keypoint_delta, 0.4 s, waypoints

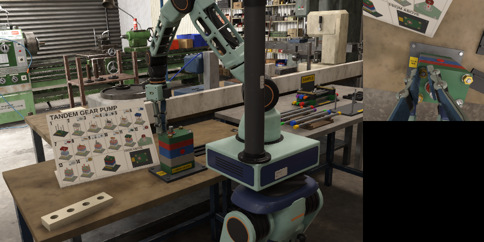R -104 417 1376, 0 100 0, 51 0 86, 17. Base. Camera 608, -1 27 96, 100 5 0

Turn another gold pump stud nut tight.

R501498501527499481473499518 B500500500
